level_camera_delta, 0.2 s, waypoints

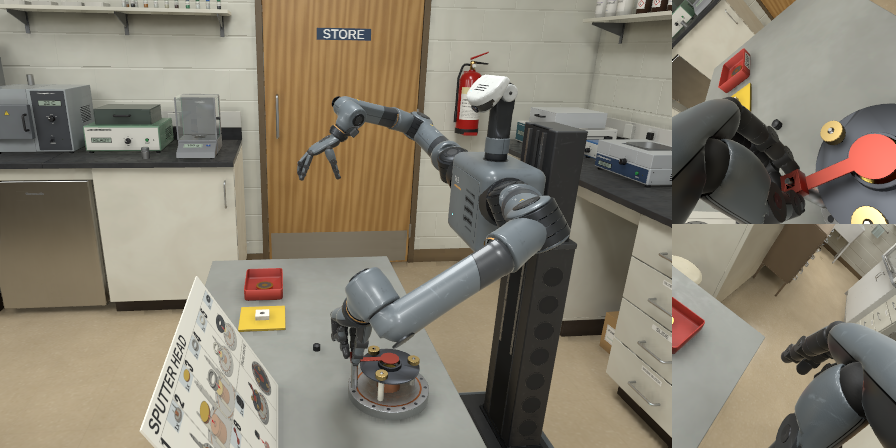R -47 391 1618, -1 100 1, -99 0 -10, 96, tips 17 -13 122, 29 106 123, 6 107 125, -18 107 121. L 44 579 884, -3 100 2, 30 3 -95, 11, tips 16 -29 124, 25 -59 125, 6 -55 125, -14 -43 56. Base. Camera 681, 1 33 95, 100 -2 0

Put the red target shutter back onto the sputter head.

R500500500 L500503500500500500489t503484496i499515495m500501500r500500500 B500500500
